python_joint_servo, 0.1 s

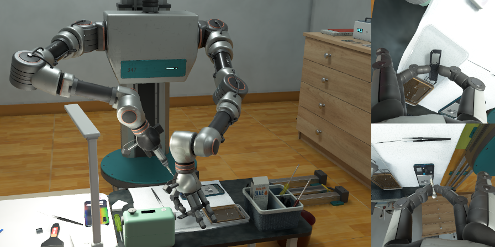R joints 81 35 -106 117 89 -46 -113, 470 -30 134, -15 50 -85, -98 -19 6, 0, tips 0 -10 144, 23 87 141, 0 7 146, -23 87 141. L joints 63 -1 -73 37 -125 77 -110, 653 8 27, 7 5 -100, -85 -52 -8, 12, tips 0 17 130, 23 -89 140, 0 -12 131, -23 -92 138. Torso joints 308. Camera 1861 -316 748, -92 24 -32, 24 97 2
right.servo_j([1.410, 0.610, -1.855, 2.037, 1.551, -0.797, -1.970])
right.gripper.move(0.000)
right.move_thumb(0.000, -0.010, 0.144)
right.move_index(0.023, 0.087, 0.141)
right.move_middle(0.000, 0.007, 0.146)
right.move_ring(-0.023, 0.087, 0.141)
left.servo_j([1.099, -0.025, -1.275, 0.645, -2.173, 1.342, -1.927])
left.gripper.move(0.012)
left.move_thumb(0.000, 0.017, 0.130)
left.move_index(0.023, -0.089, 0.140)
left.move_middle(0.000, -0.012, 0.131)
left.move_ring(-0.023, -0.092, 0.138)
torso.move(0.308)

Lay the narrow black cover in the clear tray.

right.move_thumb(0.000, 0.014, 0.130)
right.move_middle(0.000, -0.033, 0.116)
left.servo_j([1.094, -0.048, -1.278, 0.596, -2.181, 1.311, -1.960])
left.gripper.move(0.000)
left.move_thumb(0.000, 0.013, 0.128)
left.move_index(0.023, -0.093, 0.137)
left.move_middle(0.000, -0.007, 0.128)
